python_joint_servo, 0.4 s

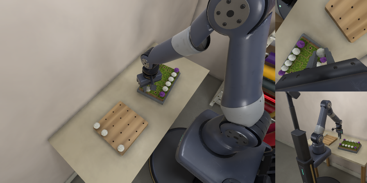R joints 3 37 103 1 39 23, 448 -18 121, 0 1 -100, 45 89 1, 28. Torso joints 540. Base. Camera 228 332 770, 33 -40 -86, -78 -63 -1
arm.servo_j([0.056, 0.649, 1.803, 0.023, 0.686, 0.397])
arm.gripper.move(0.028)
torso.move(0.540)
base.move(0.000, 0.000, 0.000)

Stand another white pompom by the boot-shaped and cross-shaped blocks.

arm.servo_j([0.155, 0.720, 1.745, 0.009, 0.672, 0.231])
arm.gripper.move(0.019)
